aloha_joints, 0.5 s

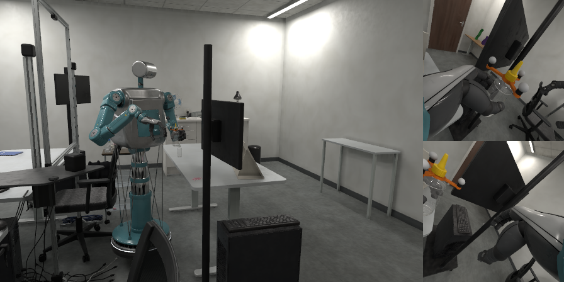R joints 24 37 -14 130 30 -78 23, 485 -217 346, 32 9 -94, 91 24 33, 70, tips 15 4 124, 24 89 126, 6 89 125. L joints 14 11 -45 119 -15 -51 109, 456 -48 314, 39 -86 -33, -90 -43 3, 30, tips 15 -24 124, 24 -68 125, 6 -69 125. Torso joints 403. Base. Camera 1846 -1386 626, -62 76 -17, 77 63 1
[0.251, 0.195, -0.790, 2.082, -0.268, -0.894, 1.910, 0.31, 0.015, -0.024, 0.124, 0.024, -0.068, 0.125, 0.006, -0.069, 0.125, 0.413, 0.638, -0.250, 2.273, 0.524, -1.360, 0.398, 0.72, 0.015, 0.004, 0.124, 0.024, 0.089, 0.126, 0.006, 0.089, 0.125, 0.403, 0.000, 0.000, 0.000]

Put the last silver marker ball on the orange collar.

[0.172, 0.224, -0.694, 2.036, -0.063, -0.856, 2.173, 0.15, 0.014, -0.033, 0.122, 0.023, -0.066, 0.125, 0.006, -0.063, 0.123, 0.379, 0.499, -0.328, 2.269, 0.376, -1.424, 0.552, 0.72, 0.015, 0.005, 0.124, 0.023, 0.089, 0.126, 0.007, 0.089, 0.125, 0.404, 0.000, 0.000, 0.000]
